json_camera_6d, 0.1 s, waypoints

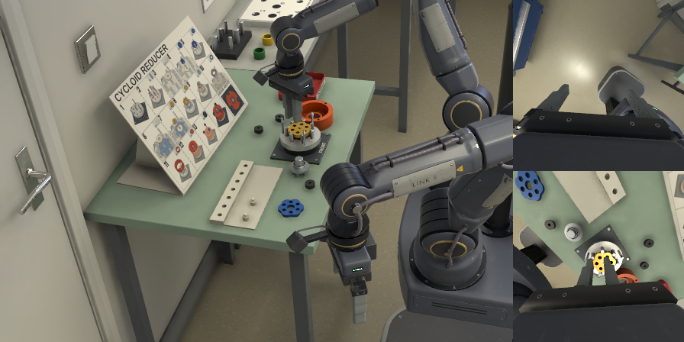R 91 -138 1916, 9 79 61, -66 -41 63, 19. L 159 206 1331, 9 79 61, -19 -59 79, 110. Base. Camera 1186, -9 -79 -61
{"right": {"position": [0.091, -0.138, 1.916], "rotation": [-0.742, 0.462, -0.487, -0.664, -0.405, 0.628], "gripper": 0.019}, "left": {"position": [0.159, 0.206, 1.331], "rotation": [-0.978, 0.186, -0.094, -0.187, -0.590, 0.786], "gripper": 0.110}, "base": [0.000, 0.000, 0.000]}

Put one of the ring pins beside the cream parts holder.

{"right": {"position": [0.088, -0.159, 1.953], "rotation": [-0.740, 0.460, -0.491, -0.666, -0.398, 0.631], "gripper": 0.019}, "left": {"position": [0.159, 0.206, 1.330], "rotation": [-0.978, 0.186, -0.094, -0.187, -0.589, 0.786], "gripper": 0.110}, "base": [0.000, 0.000, -0.001]}
